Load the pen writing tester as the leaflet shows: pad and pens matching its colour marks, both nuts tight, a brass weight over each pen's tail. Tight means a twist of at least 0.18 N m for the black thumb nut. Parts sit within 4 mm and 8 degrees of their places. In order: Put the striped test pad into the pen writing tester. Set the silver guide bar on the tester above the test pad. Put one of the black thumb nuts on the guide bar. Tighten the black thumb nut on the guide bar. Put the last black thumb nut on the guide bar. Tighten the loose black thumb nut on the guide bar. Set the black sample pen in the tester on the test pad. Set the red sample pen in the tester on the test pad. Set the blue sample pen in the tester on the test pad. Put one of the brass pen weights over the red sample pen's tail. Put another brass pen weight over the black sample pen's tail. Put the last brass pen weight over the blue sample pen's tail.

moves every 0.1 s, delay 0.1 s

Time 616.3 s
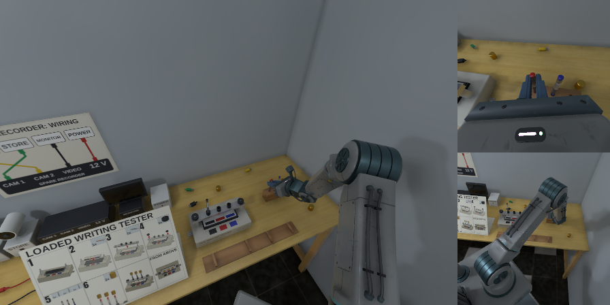C539 R552677407453556569582499557008e572570322

R499474499
R499470499
R499469500500499501500
R499468499500498500500
R495464496500495500500
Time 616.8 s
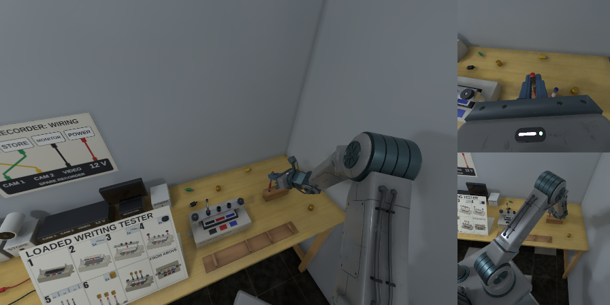C539 R551660407452556568581499559008e570559315

R489458493500492500500
R479458487500489500500
R468464481500488500500
R460473477500489500500
R456482475499490500500
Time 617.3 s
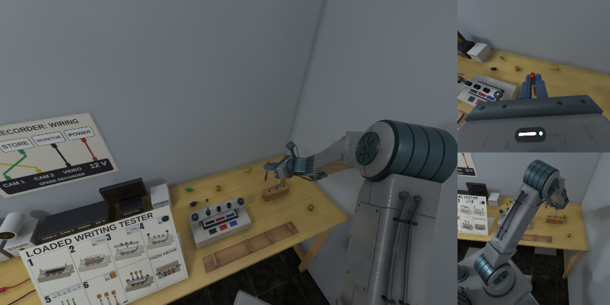C539 R538643399441556558570499572008e564547304

R454489473499491500500
R453494473500492500500
R452497473500493500500
R453500473500494500500
R453502472500495500500
